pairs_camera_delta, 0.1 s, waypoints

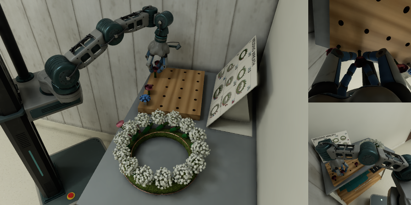R 6 -180 1303, -15 77 62, -64 41 -65, 32, tips 0 -24 156, 26 0 157, 0 27 156, -25 0 156. Base. Camera 796, -2 -76 -65

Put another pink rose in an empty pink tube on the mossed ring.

position x=-33 y=-17 z=-41 rotation rx=+0.1 ry=-0.3 rz=+0.3 grip=-14 thumb thumb_x=+0 thumb_y=+11 thumb_z=-5 index index_x=-21 index_y=+0 index_z=-9 middle middle_x=+0 middle_y=-20 middle_z=-9 ring ring_x=+19 ring_y=+0 ring_z=-10 | base forward=+0 left=+0 turn_left=+0.0
